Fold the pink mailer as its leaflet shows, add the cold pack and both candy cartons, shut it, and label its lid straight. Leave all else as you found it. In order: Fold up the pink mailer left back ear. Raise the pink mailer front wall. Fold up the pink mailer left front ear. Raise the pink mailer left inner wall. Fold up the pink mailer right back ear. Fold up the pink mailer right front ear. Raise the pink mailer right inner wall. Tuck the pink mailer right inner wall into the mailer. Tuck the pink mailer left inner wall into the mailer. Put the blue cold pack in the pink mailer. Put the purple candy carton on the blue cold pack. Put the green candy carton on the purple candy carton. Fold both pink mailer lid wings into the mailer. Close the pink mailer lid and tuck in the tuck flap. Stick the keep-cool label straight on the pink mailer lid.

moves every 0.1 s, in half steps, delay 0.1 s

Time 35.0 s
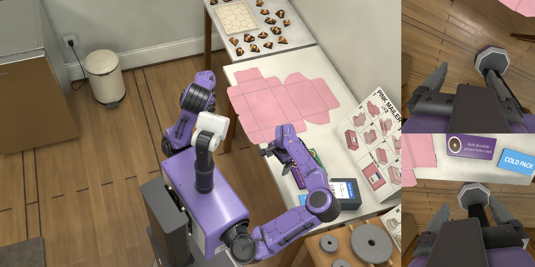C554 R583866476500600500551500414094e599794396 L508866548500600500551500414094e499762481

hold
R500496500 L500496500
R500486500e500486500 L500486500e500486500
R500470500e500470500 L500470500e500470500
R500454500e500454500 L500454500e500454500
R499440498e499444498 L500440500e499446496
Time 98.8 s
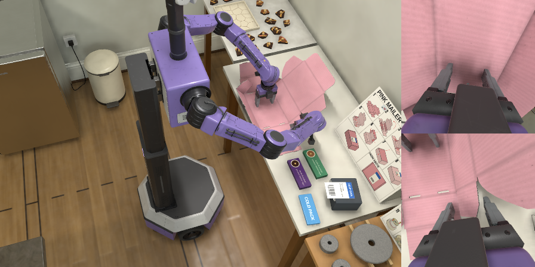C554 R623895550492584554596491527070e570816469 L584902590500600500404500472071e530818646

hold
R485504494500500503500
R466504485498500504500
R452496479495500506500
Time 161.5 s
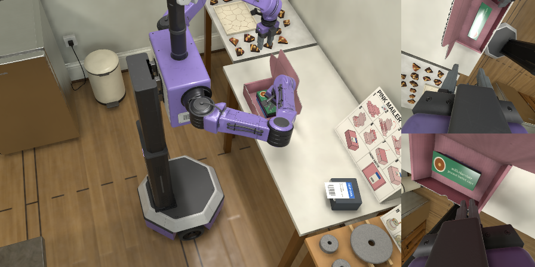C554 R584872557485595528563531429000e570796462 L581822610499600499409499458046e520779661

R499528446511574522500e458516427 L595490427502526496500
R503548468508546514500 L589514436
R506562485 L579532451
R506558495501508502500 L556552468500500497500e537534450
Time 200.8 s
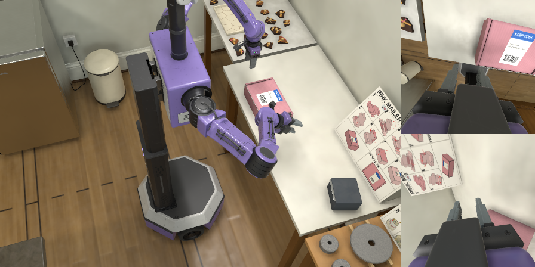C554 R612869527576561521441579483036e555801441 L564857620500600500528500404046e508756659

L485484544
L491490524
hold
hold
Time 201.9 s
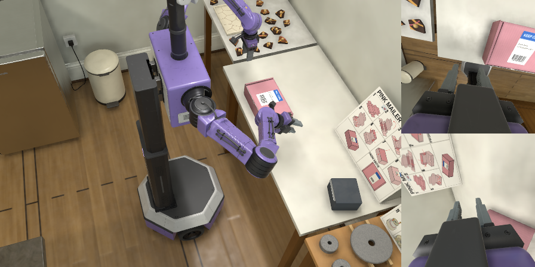C554 R612869527576561521441579483036e555801441 L561854627500600501528501404046e500756664

done
